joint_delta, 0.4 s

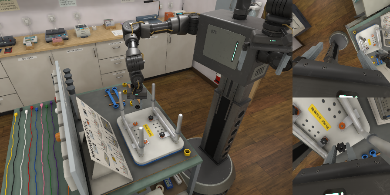R joints 88 26 -111 97 -69 -4 -76, 514 -203 145, 0 0 -100, 83 -56 0, 30. L joints 160 45 -107 136 -79 58 -141, 302 281 557, 0 0 -100, 64 -76 0, 110. Torso joints 852. Base. Camera 937 553 876, -43 -67 -61, -84 54 -1

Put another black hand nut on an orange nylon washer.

R484419461362547536338471 L503498499494496504494500 T497 B500500500
